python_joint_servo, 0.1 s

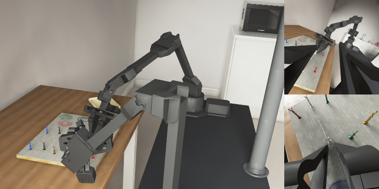R joints 51 33 82 24 34 140, 394 22 24, 16 56 -82, 97 -26 1, 15. L joints 15 1 138 102 73 47, 328 199 155, 8 -99 -8, -99 -9 12, 66. Camera 31 1014 629, 17 -91 -38, -98 -21 6
right.servo_j([0.897, 0.579, 1.436, 0.420, 0.589, 2.437])
right.gripper.move(0.015)
left.servo_j([0.268, 0.013, 2.416, 1.788, 1.278, 0.815])
left.gripper.move(0.066)

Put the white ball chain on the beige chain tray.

right.servo_j([0.898, 0.581, 1.434, 0.415, 0.583, 2.441])
